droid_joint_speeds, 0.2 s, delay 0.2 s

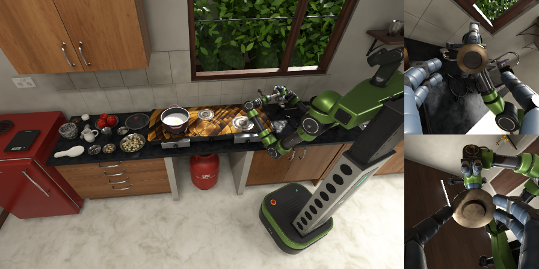R joints 0 23 74 129 -72 147, 589 -8 1080, -32 91 26, -73 -7 -68, 55, tips 0 -34 144, 12 37 146, -12 38 146. L joints 9 17 106 111 -96 81, 561 60 1097, 33 -91 -26, -60 -41 69, 84, tips 0 51 146, 12 -50 147, -12 -50 147. Torso joints 558. Base. Camera -366 1061 1982, 64 -30 -71, -43 -90 -1

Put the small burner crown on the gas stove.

[0.00, 0.00, 0.00, 0.00, 0.00, 0.00, 0.68, 0.000, 0.000, 0.000, 0.000, 0.000, 0.000, 0.000, 0.000, 0.000, -0.20, 0.03, -0.13, -0.11, 0.13, -0.15, 0.33, 0.000, 0.000, 0.000, 0.000, 0.000, 0.000, 0.000, 0.000, 0.000, 0.000, 0.000, 0.000, 0.00]
